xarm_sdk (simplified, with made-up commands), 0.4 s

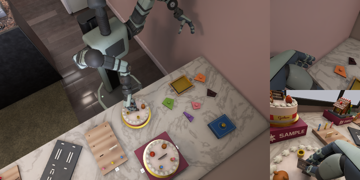R 483 -137 124, 48 22 -85, 37 -93 -4, 0, tips 12 30 104, 20 41 105, 5 43 105, -8 36 47. L 335 449 265, 59 -48 -65, -52 -84 15, 81, tips 13 10 103, 18 -89 104, 3 -89 105, -11 -90 102. Base. Camera 799 -333 1133, -37 25 -90, 64 77 -5
right.set_servo_cartesian([483.3, -137.5, 123.6, -177.5, -32.0, 20.2])
right.set_gripper_position(0)
right.move_thumb(12.5, 30.4, 104.2)
right.move_index(20.4, 41.5, 105.3)
right.move_middle(4.9, 43.3, 104.7)
right.move_ring(-8.3, 36.1, 46.7)
left.set_servo_cartesian([335.3, 449.5, 264.8, 167.3, -47.9, -22.3])
left.set_gripper_position(850)
left.move_thumb(12.6, 10.3, 103.3)
left.move_index(17.8, -89.0, 104.3)
left.move_middle(3.4, -89.5, 105.3)
left.move_ring(-10.6, -90.1, 102.1)
base.move(0.0, 0.0, 0.0)

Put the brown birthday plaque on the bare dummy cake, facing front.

right.set_servo_cartesian([483.2, -137.6, 110.9, -177.4, -31.8, 20.2])
right.move_thumb(15.9, 50.3, 96.1)
right.move_index(16.8, 31.3, 100.6)
right.move_middle(4.3, 34.5, 99.9)
right.move_ring(-8.2, 35.7, 47.0)
left.set_servo_cartesian([335.7, 449.2, 264.7, 167.4, -47.9, -22.3])
base.move(-0.1, -0.1, 0.0)
